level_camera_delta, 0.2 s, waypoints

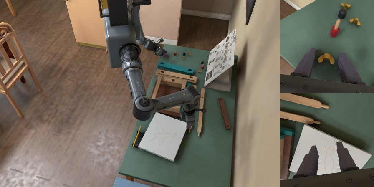R 261 1292 877, 5 100 4, 18 3 -98, 42. L 199 1445 1715, 74 64 20, 26 0 -97, 52. Base. Camera 1464, -2 75 66, 100 2 0

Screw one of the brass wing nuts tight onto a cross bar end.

R500500500 L500500500500499500460 B500500500
